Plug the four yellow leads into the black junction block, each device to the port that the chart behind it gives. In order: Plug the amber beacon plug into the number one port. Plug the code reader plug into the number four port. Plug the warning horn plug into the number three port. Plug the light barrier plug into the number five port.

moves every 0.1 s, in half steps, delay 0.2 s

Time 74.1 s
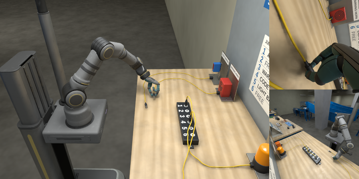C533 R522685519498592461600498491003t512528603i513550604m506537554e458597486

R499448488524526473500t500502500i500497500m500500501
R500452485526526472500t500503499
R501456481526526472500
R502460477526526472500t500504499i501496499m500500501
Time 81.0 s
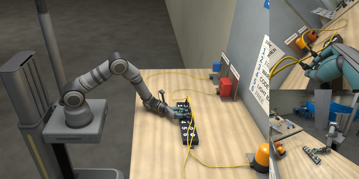C533 R561680465600501498498505400002t514529604i514549605m506538553e476614479

R504486499494500533500t500498500i500502500
R504480499493500535500t500498500i500502500
R503476497491500536500t500496500i500504500m500499504
R502476499493500535500m500499506
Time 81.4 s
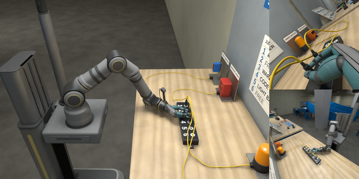C533 R561678465599517498497501400006t513526604i514552605m506538553e473609478

R502476499493500535500i499503500m499499506
R504478499493500535500m499500505
R504482499494498524500t499499500m500500502
Rm500500502
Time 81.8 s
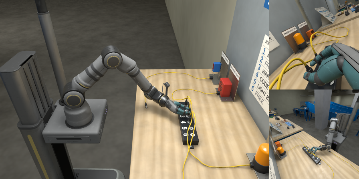C533 R561675465593537496498496400010t513523604i513556605m505536560e469603476

Rm500500502
R499500498501500502500
hold
hold
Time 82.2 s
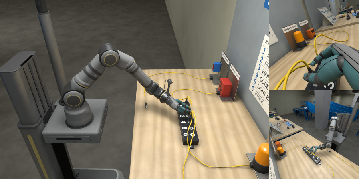C533 R561674465591542496499495400011t513523604i513556605m505536562e467601476

R499502498t500502500i500497500
Rt500504500i500495500
Rt500504500i500495500
Rt500504500i500495500
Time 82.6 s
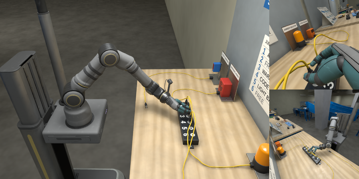C533 R561674465590542496499495400008t513524604i513554605m505536562e467601476

Rt500504500i500495500
Rt500504500i501495500
Rt500504500i501494500
Rt500499500i501494500
